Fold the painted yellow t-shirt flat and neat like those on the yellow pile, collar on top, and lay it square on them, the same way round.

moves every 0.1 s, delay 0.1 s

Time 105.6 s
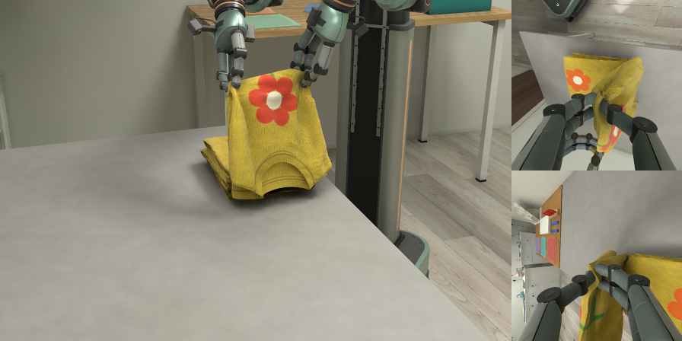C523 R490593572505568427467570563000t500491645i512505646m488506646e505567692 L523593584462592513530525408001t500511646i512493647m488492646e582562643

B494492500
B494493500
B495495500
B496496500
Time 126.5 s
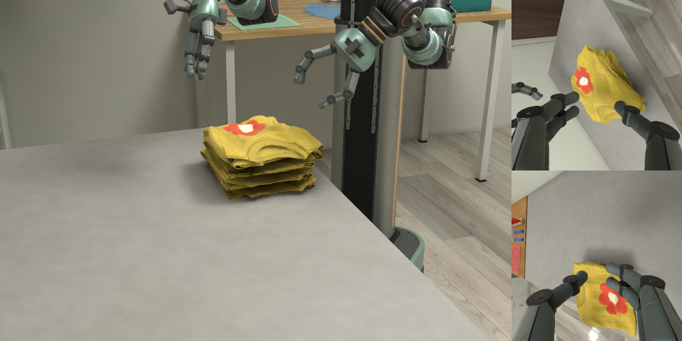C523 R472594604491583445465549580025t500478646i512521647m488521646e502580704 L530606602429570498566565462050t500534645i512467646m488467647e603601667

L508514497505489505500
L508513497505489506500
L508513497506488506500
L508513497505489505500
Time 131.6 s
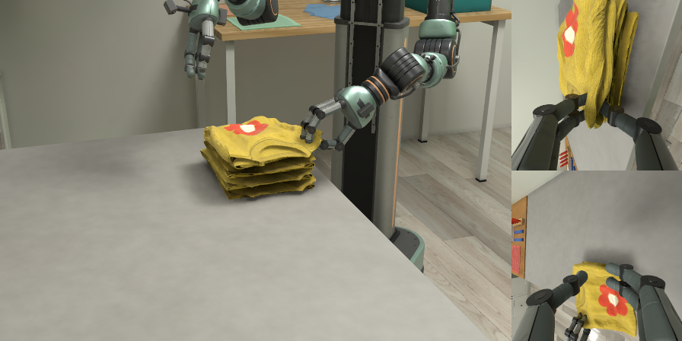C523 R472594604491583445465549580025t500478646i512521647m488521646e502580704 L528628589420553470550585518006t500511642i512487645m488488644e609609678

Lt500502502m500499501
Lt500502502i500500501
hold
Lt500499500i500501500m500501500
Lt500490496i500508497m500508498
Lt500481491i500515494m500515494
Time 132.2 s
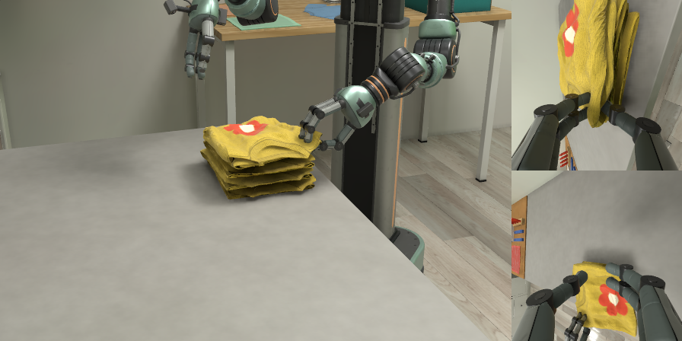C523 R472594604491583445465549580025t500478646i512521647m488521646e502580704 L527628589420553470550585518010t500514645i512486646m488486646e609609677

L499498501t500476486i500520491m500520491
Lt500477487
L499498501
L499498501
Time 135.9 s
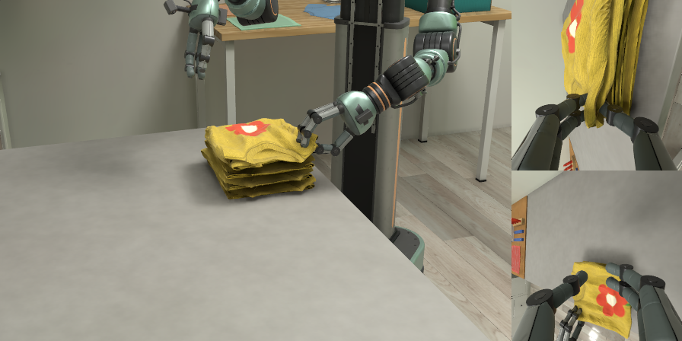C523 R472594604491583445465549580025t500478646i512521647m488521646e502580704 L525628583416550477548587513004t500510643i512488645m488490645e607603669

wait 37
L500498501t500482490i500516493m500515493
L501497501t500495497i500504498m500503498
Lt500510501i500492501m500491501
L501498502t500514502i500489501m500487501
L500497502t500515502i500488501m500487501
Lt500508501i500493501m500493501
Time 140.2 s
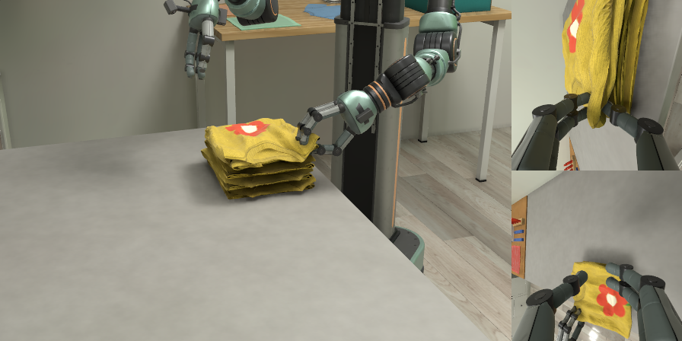C523 R472594604491583445465549580025t500478646i512521647m488521646e502580704 L525627583416550477548587513017t500517644i512482646m488483646e607603669

L500497501i500498500
L501497501
L501497502m500501500
L501497502
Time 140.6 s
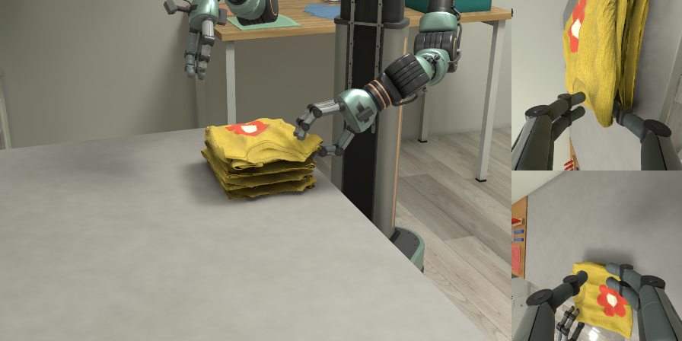C523 R472594604491583445465549580025t500478646i512521647m488521646e502580704 L526626583416550477548587513032t500525645i512476646m488476647e607603669

hold
hold
hold
L503498502500500499500t500507500i500492500m500492500
L506497503
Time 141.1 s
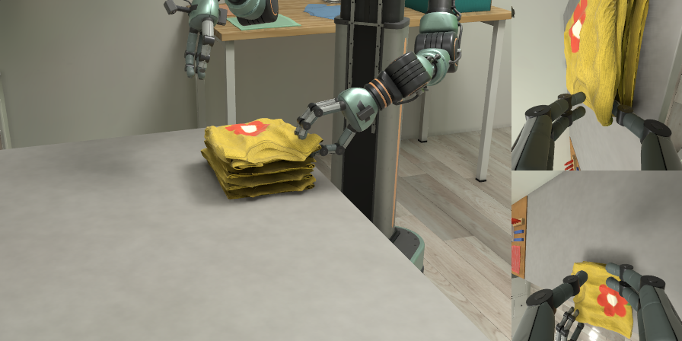C523 R472594604491583445465549580025t500478646i512521647m488521646e502580704 L526626583416550477548587513031t500525645i512476646m488476647e607603669

L507497504
L507496504
L508497503
L508498503
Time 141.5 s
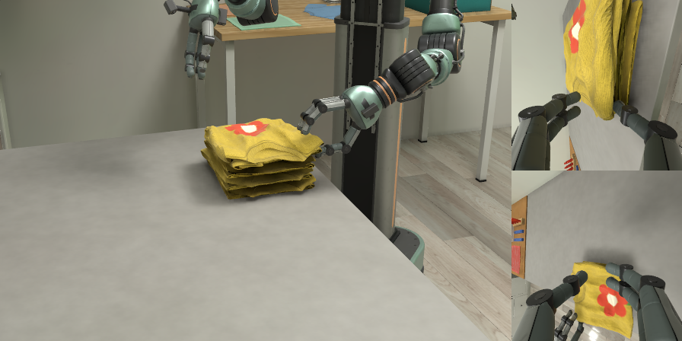C523 R472594604491583445465549580025t500478646i512521647m488521646e502580704 L529625584417550477549586513046t500532645i512469646m488469647e610604670

L508498504
L508498504
L508498504
L508499504
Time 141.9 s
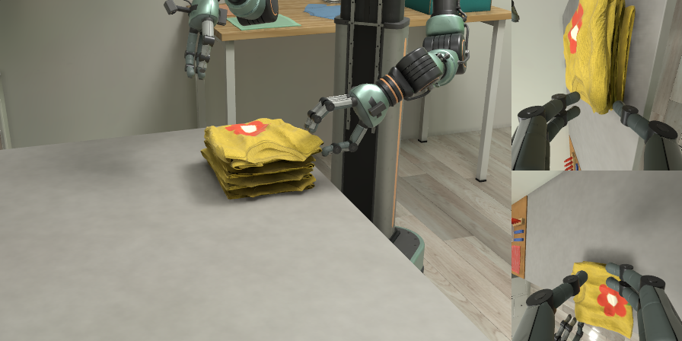C523 R472594604491583445465549580025t500478646i512521647m488521646e502580704 L532625585417551477549586513046t500532645i512469646m488469647e613605671

L508499504
L508498504
L508498504
L508498504
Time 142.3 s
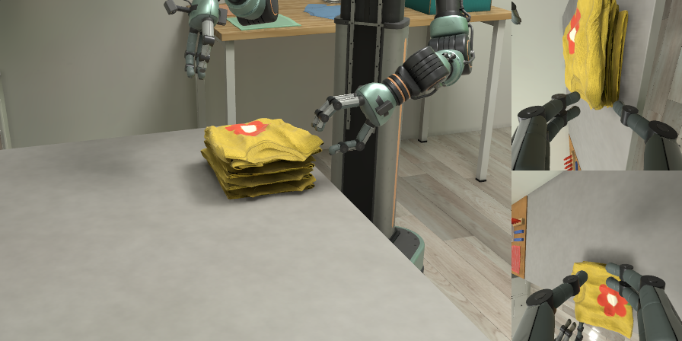C523 R472594604491583445465549580025t500478646i512521647m488521646e502580704 L536625586417551477549586513046t500532645i512469646m488469647e616606672

L508498504
L507498503
L504498502
hold
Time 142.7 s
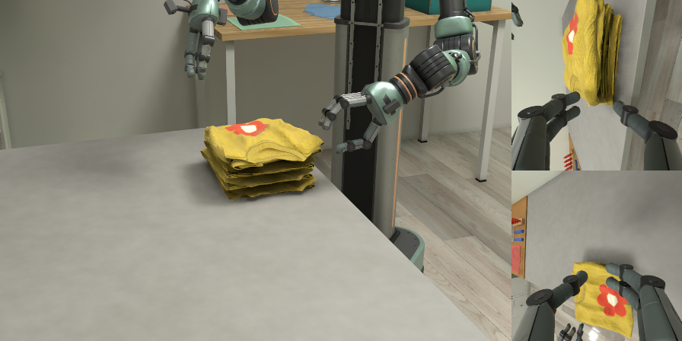C523 R472594604491583445465549580025t500478646i512521647m488521646e502580704 L539624587417550477549586513046t500532645i512469646m488469647e620607673

L500499502
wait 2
Rt500508501i500498502m500498502
Rt500529500i500497506m500495506
Rt500548492i500491507m500491508
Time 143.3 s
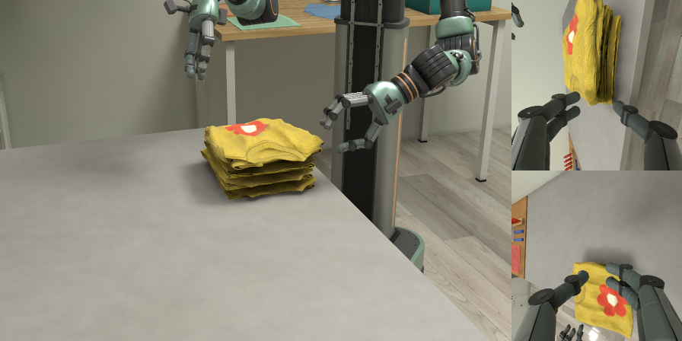C523 R472594604491583445465549580021t500483647i512521648m488520648e502580704 L540624587417550477549586513046t500532645i512469646m488469647e620607673

Rt500550484i500488506m500494507
Rt500535484i500490503m500492502
Rt500523486i500491500m500493500
Ri500490499m500493499
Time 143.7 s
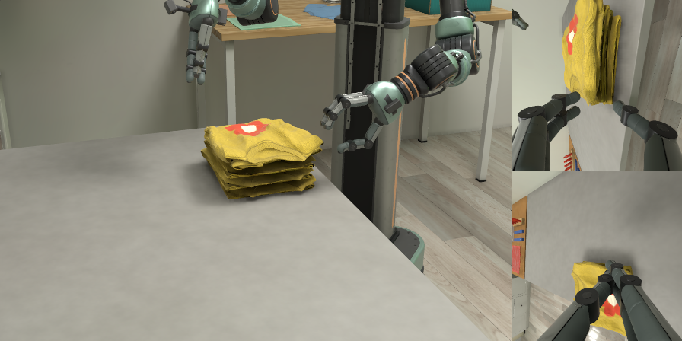C523 R472594604491583445465549580000t500520644i512522657m488522657e502580704 L540624587417550477549586513046t500532645i512469646m488469647e620607673

Rt500517487i500490499m500493500
R501499500499500499500i500490499
R503502495495499497500t500514488i500488499m500491499
R505505490490498494500t500516487i500490499m500491499
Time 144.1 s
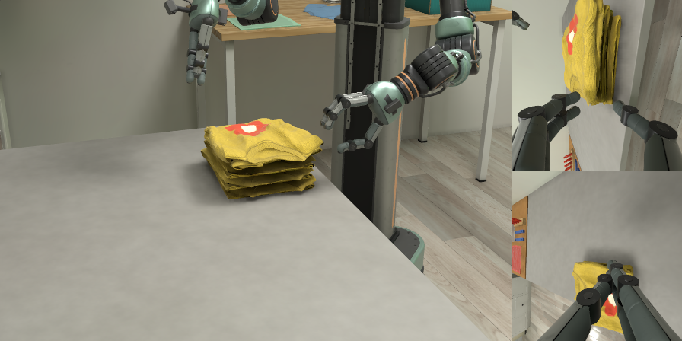C523 R472594603492582444465551579000t500521644i512524658m488525658e502580704 L540624587417550477549586513046t500532645i512469646m488469647e620607673

R507506488488498492500t500518485i500489499m500491499
R507506488488498492500t500520484i500489499m500492499
R507506488488498492500t500519484
R508506487488498492500i500490499
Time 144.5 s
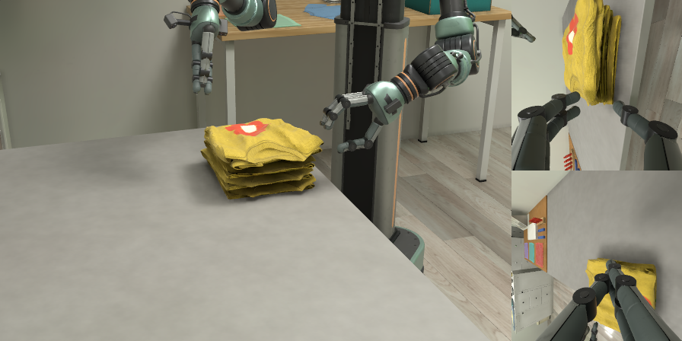C523 R475597597502572430469567568000t500519644i512522658m488523658e501584706 L540624587417550477549586513046t500532645i512469646m488469647e620607673

R508507487488498492500t500519483
R507507487487498492500m500493499
R507506487487498493500t500520482i500491499m500494499
R508506487488498492500
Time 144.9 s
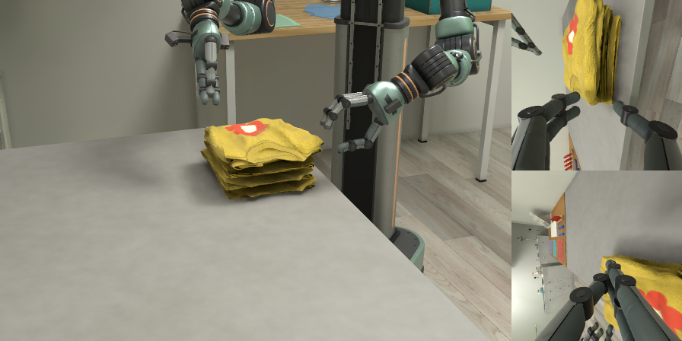C523 R479600590512557419476581553000t500519644i512521658m488522658e500587709 L540624587417550477549586513046t500532645i512469646m488469647e620607673

R508506487488498492500t500520481i500492499
R507506487488498492500t500516485
R507506487488498492500t500517483m500495500
R508506487487498492500i500493499
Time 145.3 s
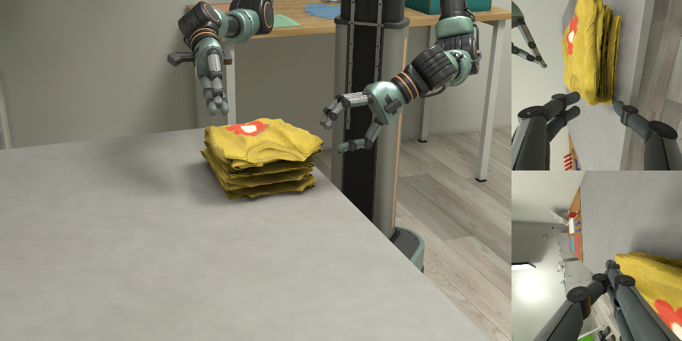C523 R482603583521540411485592537000t500517643i512521658m488521658e498588710 L540624587417550477549586513046t500532645i512469646m488469647e620607673

R508506487487498493500t500519482
R507505488489499493500t500519482
R503502493493500495500
R501500500t500518482m500497500
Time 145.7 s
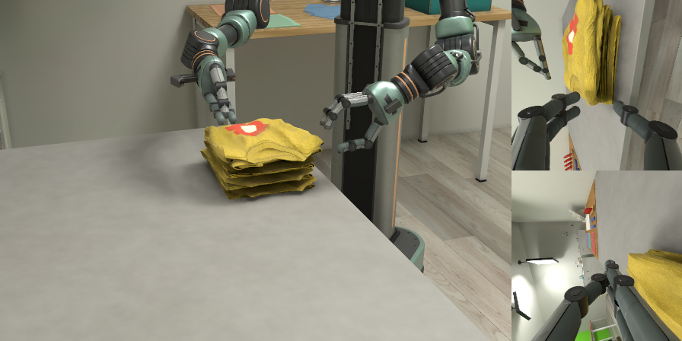C523 R485606577526522406494598521000t500517642i512520657m488521658e496584708 L540624587417550477549586513046t500532645i512469646m488469647e620607673

hold
Rt500519481
Rt500518482
R501498502
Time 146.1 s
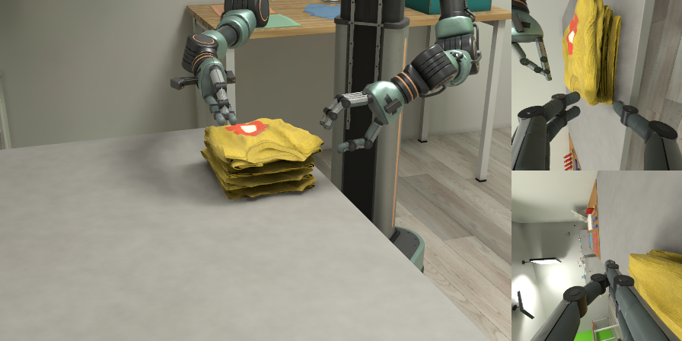C523 R485606577526520405495598520000t500517641i512520657m488522658e496583707 L540624587417550477549586513046t500532645i512469646m488469647e620607673

R501498503t500519481i500495499
R501497504t500518482
Rt500517483
Rt500516484
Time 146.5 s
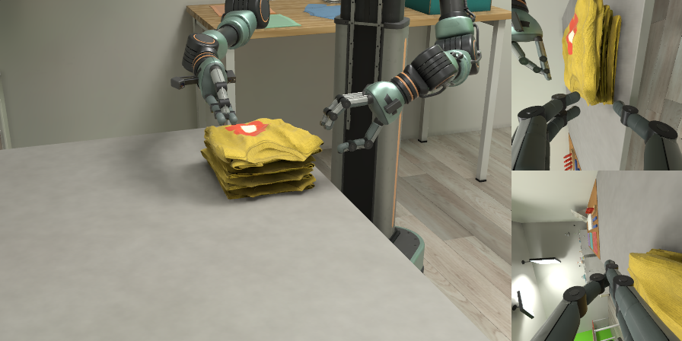C523 R486606577526520406495598520000t500517641i512520657m488522658e496584708 L540624587417550477549586513046t500532645i512469646m488469647e620607673

Rt500517483m500497500
Rt500517484
R500499502t500518483m500496500
R500501501
R500503501
R500504501t500517485m500497500
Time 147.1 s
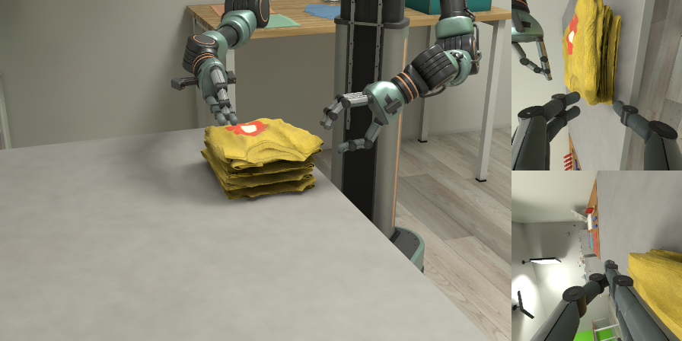C523 R486606577526520406495598520000t500517641i512519657m488522658e496584707 L540624587417550477549586513046t500532645i512469646m488469647e620607673

R500503501m500498500
R500503501m500497500
R501503501m500496500
R501503501t500520481
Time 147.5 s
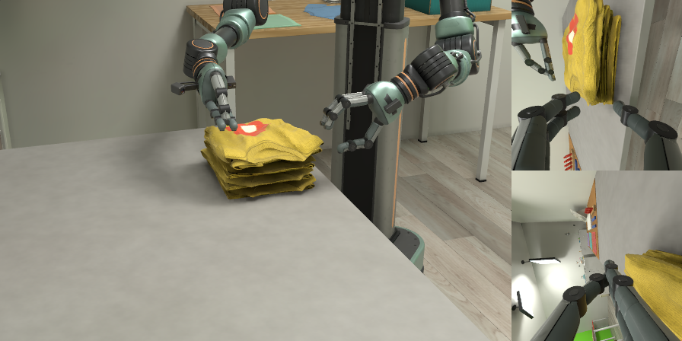C523 R486609576526520406495598520000t500517641i512519657m488522658e495582706 L540624587417550477549586513046t500532645i512469646m488469647e620607673

R501503502t500518483
R500503502t500517484
R500503501t500518483
R501503501
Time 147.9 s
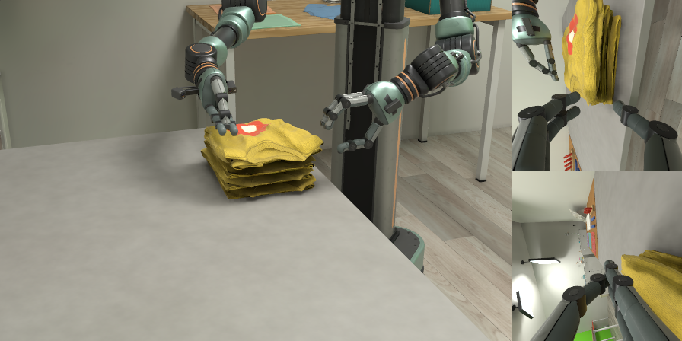C523 R486611575526520406495598520000t500517641i512519657m488522658e494579705 L540624587417550477549586513046t500532645i512469646m488469647e620607673

R501503501t500516485
R501503502e494477490
R500501503e496480493
R500500504501500501500e498490496
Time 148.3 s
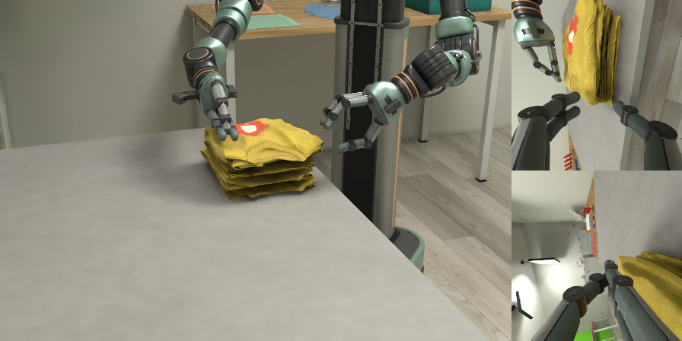C523 R486613575526520406495598520000t500517641i512519657m488522658e492572702 L540624587417550477549586513046t500532645i512469646m488469647e620607673

R500499504e500497499
R500498504500500500500
Rt500519484
Rt500518484
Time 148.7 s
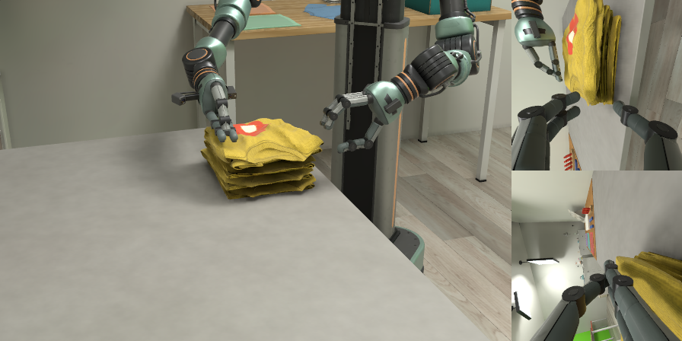C523 R486614575526521406494598520000t500517641i512519657m488522658e492569701 L540624587417550477549586513046t500532645i512469646m488469647e620607673

R501497503t500519483
R501498504t500518484e502509504
R501498506e505525510
R500499509t500519483e506530514
R499499509t500518484e505523511
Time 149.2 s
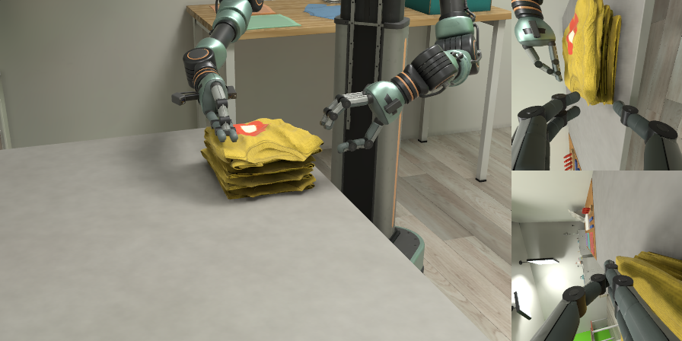C523 R486614575526521406494598520000t500517641i512519657m488522658e493574703 L540624587417550477549586513046t500532645i512469646m488469647e620607673

R498499508e502513507
R499500508t500519483e501509505
R499499507t500518484
R499500507
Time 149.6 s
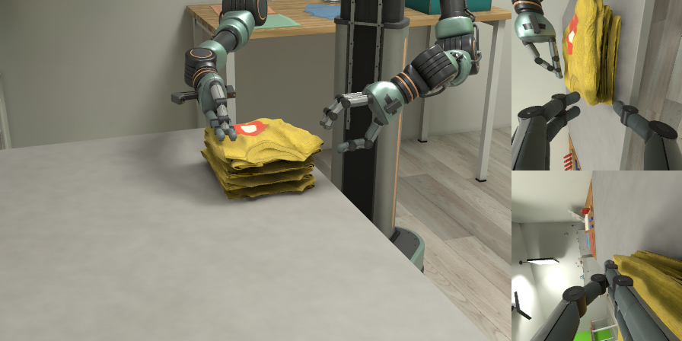C523 R485614578526521406494598520000t500518641i512519657m488522658e495582707 L540624587417550477549586513046t500532645i512469646m488469647e620607673

R499499507t500519483
R499500507t500518484
R499500506
R500502504t500519483
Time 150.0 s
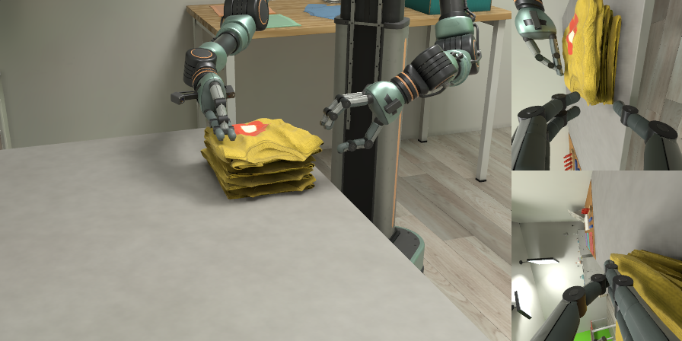C523 R485615580526521406494598520000t500518641i512519657m488522658e495586709 L540624587417550477549586513046t500532645i512469646m488469647e620607673

R500503503t500518484
R500503502
R500504502t500519483
R500504502t500518484
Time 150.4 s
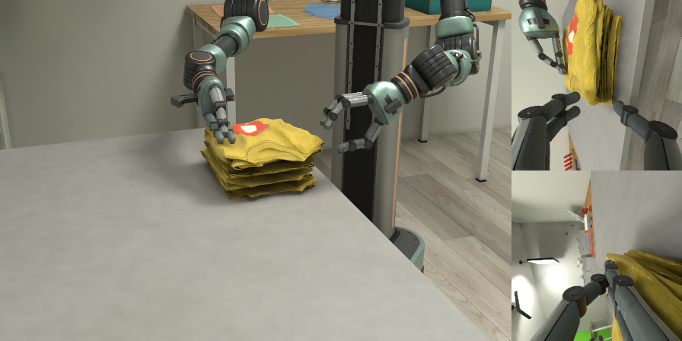C523 R485617580526521406494598520000t500518641i512519657m488522658e495586709 L540624587417550477549586513046t500532645i512469646m488469647e620607673

R500504502
R501503502t500520484i500494499m500496500
R501503503t500520486m500495499
R501503503i500493499m500494499
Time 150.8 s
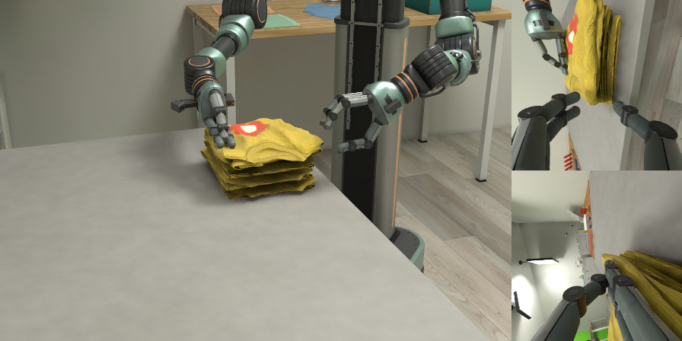C523 R485619580525521406494598520000t500518641i512519657m488522658e494584708 L540624587417550477549586513046t500532645i512469646m488469647e620607673

R500504502t500519486i500492499m500495500
R500504502t500519486i500491499m500494500
R500502503t500518487i500490499m500492499
Rt500518487m500487499
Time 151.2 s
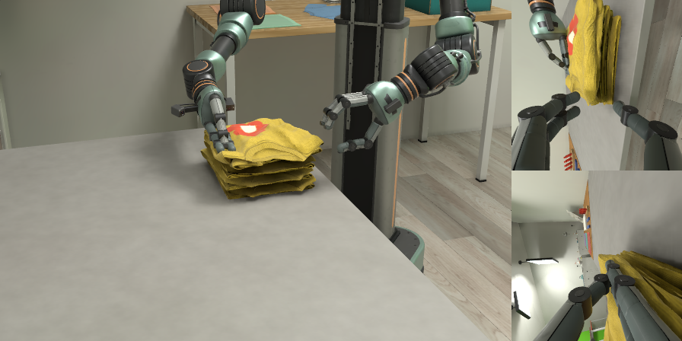C523 R485622580526521406494598520000t500521642i512521658m488524658e493581706 L540624587417550477549586513046t500532645i512469646m488469647e620607673

Rt500519486i500488498m500482497
Rt500516489i500486498m500481497
Ri500484497
Rt500515490i500482496m500480496
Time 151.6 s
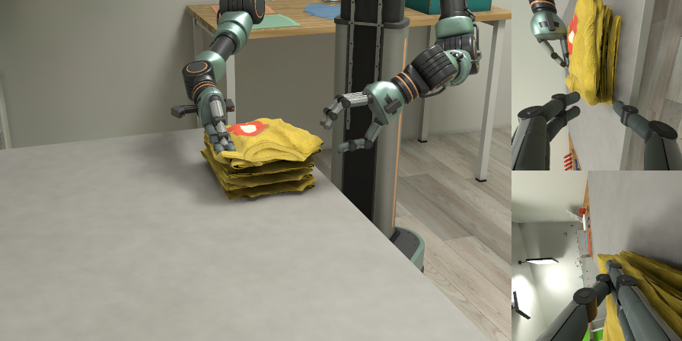C523 R484622580526521406494598520000t500522643i512522658m488522658e493581706 L540624587417550477549586513046t500532645i512469646m488469647e620607673

R501497503t500515490i500481495m500477495
R501493502m500476494
R501490502t500514491i500484496m500477494
R501488503t500513491i500487497m500483497
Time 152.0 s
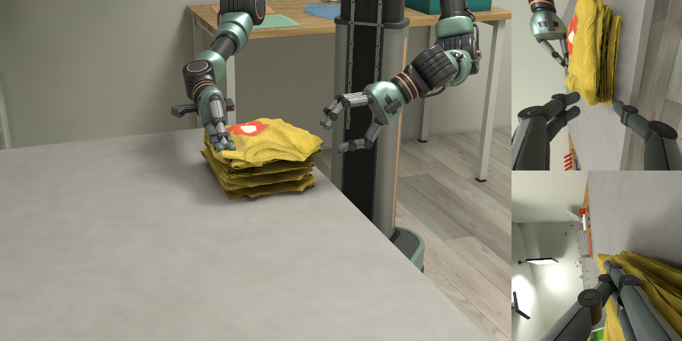C523 R485621580526521406494598520000t500522643i512518657m488520657e493582707 L540624587417550477549586513046t500532645i512469646m488469647e620607673

R501487503i500492499m500488498
R500488503t500512492i500494499m500489498
R500488502i500494499
R500488502t500512492i500493499m500489498
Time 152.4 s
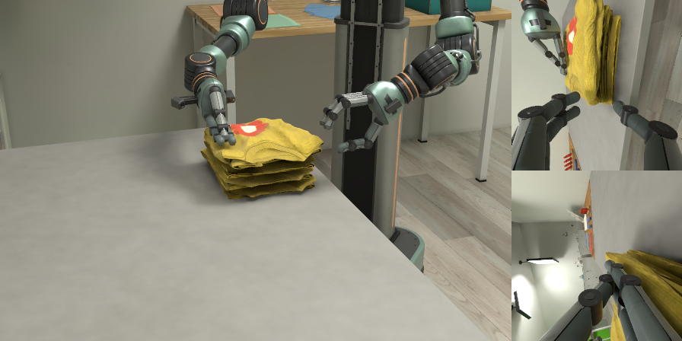C523 R485617580526521406494598520000t500523643i512521657m488522657e495586709 L540624587417550477549586513046t500532645i512469646m488469647e620607673

R500488502m500487498
R500489503t500511491i500492500m500487499
R500489504499500499500i500492499
R500490504i500492499m500488499
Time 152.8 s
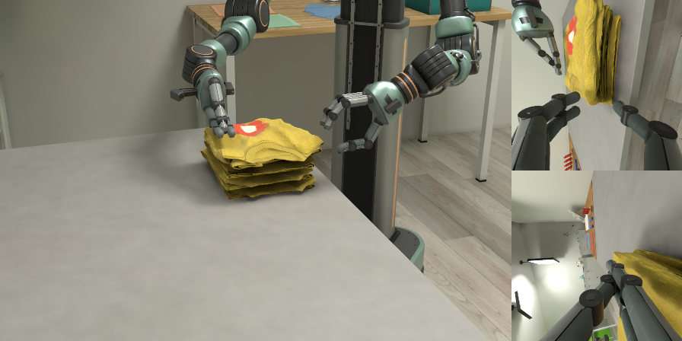C523 R485613580525521406494598520000t500523642i512523657m488524658e496587710 L540624587417550477549586513046t500532645i512469646m488469647e620607673

R499490504t500513489i500494500m500493499
R500489503t500513488i500494500m500492499
R500490503m500491499
R500490504t500514487i500491499
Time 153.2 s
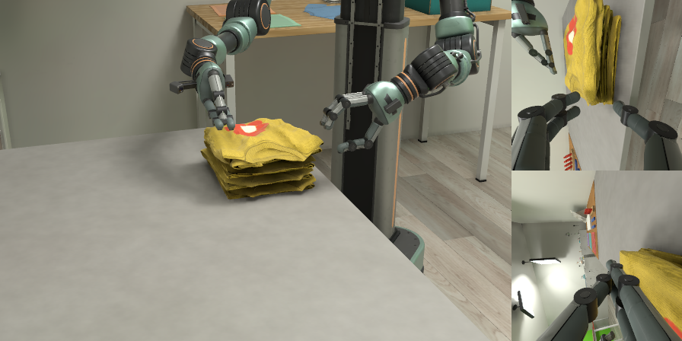C523 R484609581526520405495598520000t500522642i512523658m488525658e497589711 L540624587417550477549586513046t500532645i512469646m488469647e620607673

R500491504t500515486i500489499
R500494503t500515486
Rt500519482i500491499
Rt500515486m500493499
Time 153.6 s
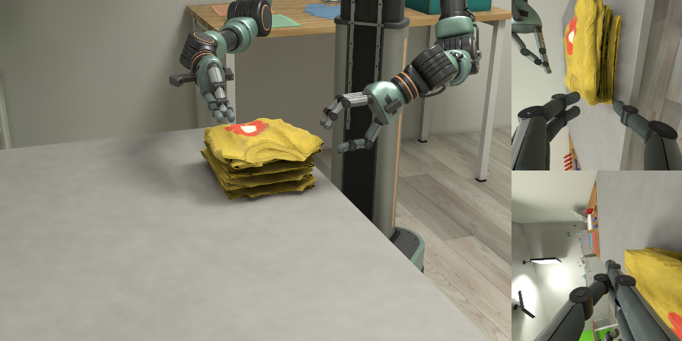C523 R484606582526520405495598520000t500520642i512521658m488523658e497590712 L540624587417550477549586513046t500532645i512469646m488469647e620607673

R500499501t500517484i500492499
Rt500517483
hold
Rt500515485i500493499m500494500
Rt500515485
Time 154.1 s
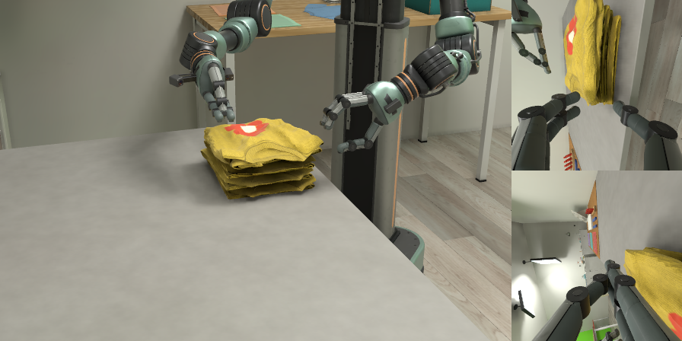C523 R484606582526520405495598520000t500520641i512520658m488522658e497590712 L540624587417550477549586513046t500532645i512469646m488469647e620607673

Rt500515484
R499499502t500515485m500496500
Rm500498500
Rt500515486m500496500
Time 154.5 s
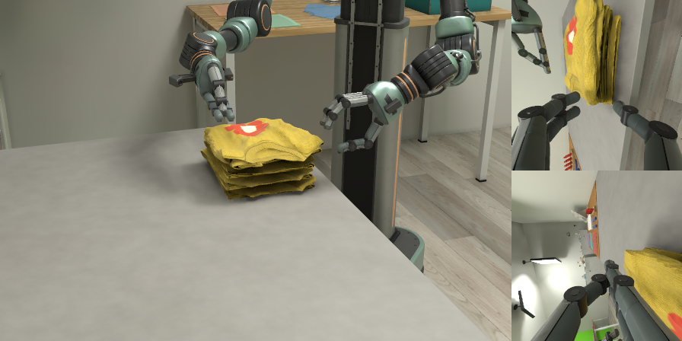C523 R484606582526520405495598520000t500519641i512519657m488522658e497590712 L540624587417550477549586513046t500532645i512469646m488469647e620607673

hold
Rt500515487i500495499
R502498504500498500500 L499494502
R505499509500494500500t500515488m500497500 L499486503
R507500513500492500500 L498481504
R508500514500492501500 L498479505
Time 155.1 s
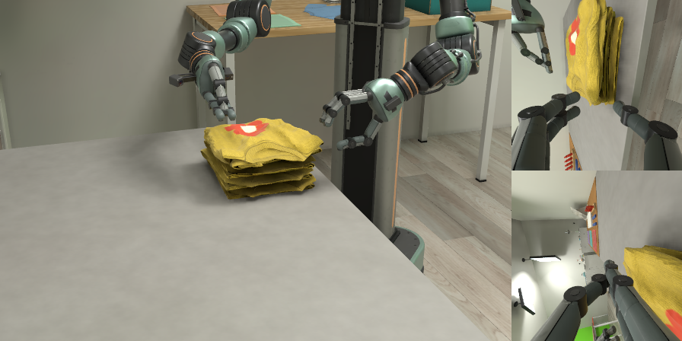C523 R485606583529520407494598520000t500518641i512519657m488521658e496590712 L540622587417550477549586513046t500532645i512469646m488469647e620607673

R508500514500492501500t500515488m500496500 L498479505
R508501514500491500500 L498480504500501501500
R507500512500492500500t500515487 L494485503
R506501511500493500500t500514488 L489490502
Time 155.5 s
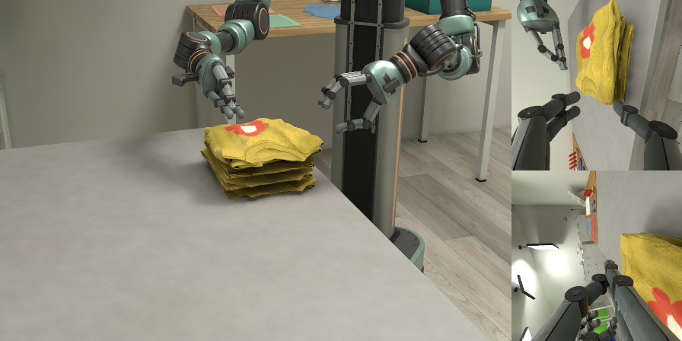C523 R489607589541521411491598519000t500519641i512519657m488521658e495593715 L539614589416550477548587513046t500532645i512469646m488469647e620606672

R507501511500493500500m500497500 L485494502
R507501511500493500500t500516487 L484497501
R507501510500494500500t500518485 L484496501
R507502510500494500500t500515489i500495498m500496500 L486496501
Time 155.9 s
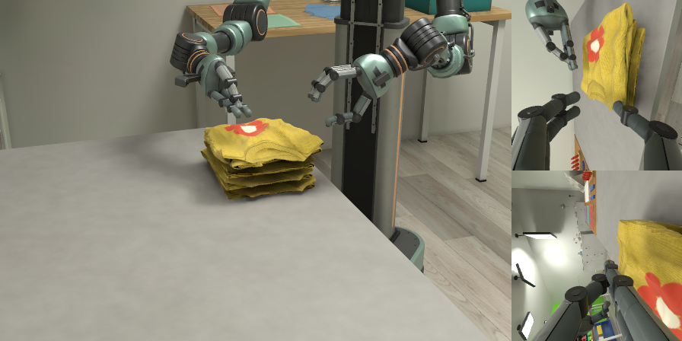C523 R492608593550521416489598518000t500519641i512519657m488522658e494593716 L533611589416550478548587513046t500532645i512469646m488469647e615605671

R508502511500493500500i500495498 L485496502
R507502511500494500500t500514490i500495498 L485496502
R508502511500493500500t500513491i500495497 L484497501
R509503511500492500500m500497500 L484501500
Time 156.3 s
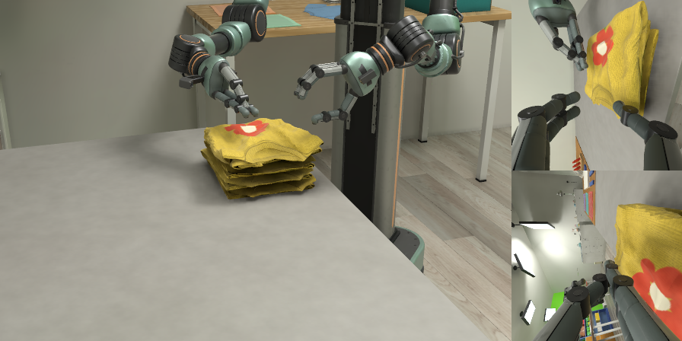C523 R496609597557521421487598517000t500519642i512520657m488522658e494594717 L526610589416550478548587513046t500532645i512469646m488469647e609605671

R510504511500492500500t500513490i500494497m500497500 L485503499
R510505512500492500500t500511491i500499499 L484502499
R510505512500491500500t500512489i500498500 L485502500
R510504512500491500500t500513489i500497500m500495500 L484503501
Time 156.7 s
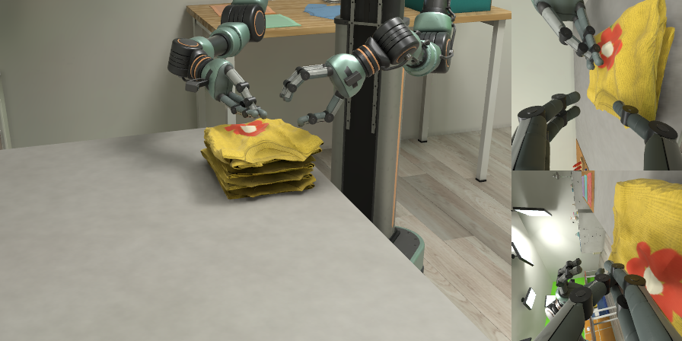C523 R500612601566521428485598516000t500522641i512519656m488525658e493594717 L519611589416550478548587513046t500532645i512469646m488469647e602603671

R508502509500494500500t500515487m500495500 L488501500
R504500505500497500500t500511490i500497500
R502499502t500512490
Rt500510491i500497501
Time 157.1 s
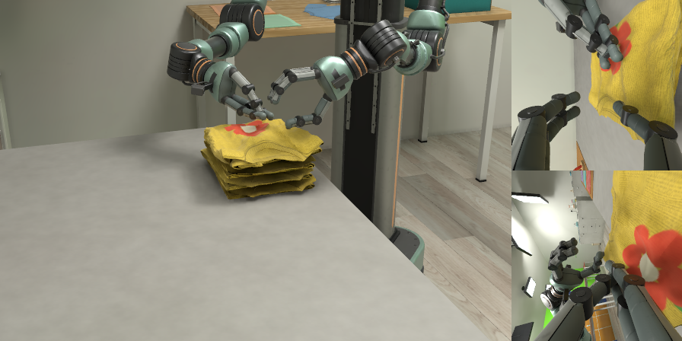C523 R503613605573521435484598514000t500523640i512521656m488526658e493593716 L514612589416550478548587513046t500532645i512469646m488469647e598602671

Rt500512489i500496500
Rt500510490i500497500
R500499501t500512488 L500500501
R500501501t500511490 L500502501
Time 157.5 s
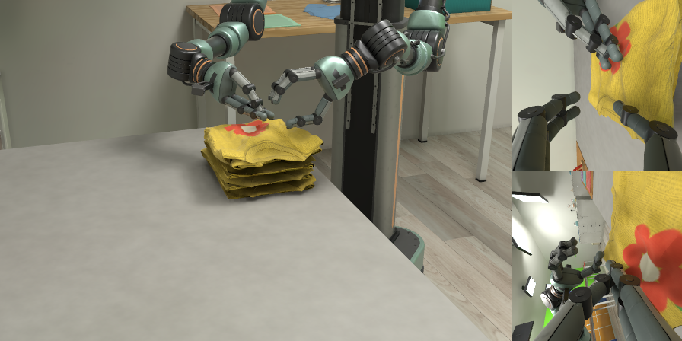C523 R503613605573521435484598514000t500522640i512521657m488525658e493593716 L514612589416550478548587513046t500532645i512469646m488469647e598602671

R500503501t500512489 L500503501
R500503501t500513488 L501504501
R500503502t500511489 L501504502
R501504502499500500500t500513488i500498500 L500504502500499500500
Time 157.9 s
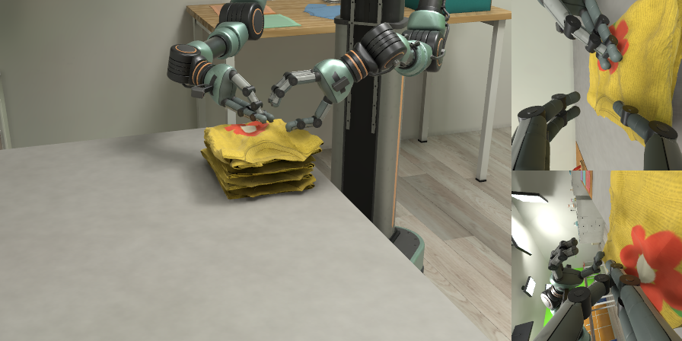C523 R503615605573521435484598514000t500522640i512522657m488525658e492592716 L514613589416550478548587513046t500532645i512469646m488469647e599603671

R501504502t500511490 L500503501
R500503501t500512489 L500503501
R500504501t500511491i500497500m500495499 L500504501
R501504501t500513490i500495499m500494499 L500504501
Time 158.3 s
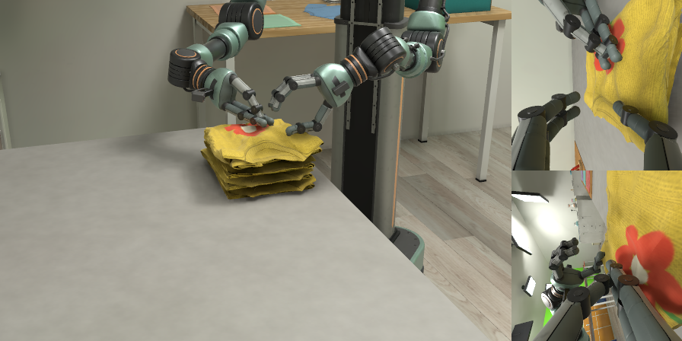C523 R503617605573521435484598514000t500522640i512522658m488525658e492592715 L514616589416550477548587513046t500532645i512469646m488469647e599603672

R501504502t500513491i500493499m500493499 L501504501
R500503502t500514490i500493499m500489498 L501504501
R500503502t500514491i500495500 L500504501
R500503501m500489498 L500504501
